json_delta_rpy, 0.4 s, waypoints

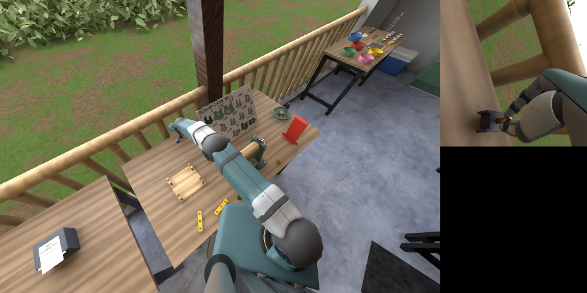R 569 597 815, 34 -9 -94, 26 97 0, 0, tips 15 37 124, 17 55 126, 6 44 68. Base. Head 12 57. Camera 8 188 1628, 53 12 -84, 22 -98 0

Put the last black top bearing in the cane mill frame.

{"arm": {"position": {"x": -2.8, "y": -0.4, "z": 11.5}, "thumb": {"thumb_x": 0.9, "thumb_y": 8.7, "thumb_z": -2.9}, "index": {"index_x": 1.2, "index_y": -9.7, "index_z": -3.4}, "middle": {"middle_x": 0.0, "middle_y": 0.1, "middle_z": -4.7}}, "base": {"forward": 0.2, "left": 0.0, "turn_left": 0.0}, "head": {"pan": 0.1, "tilt": 0.0}}
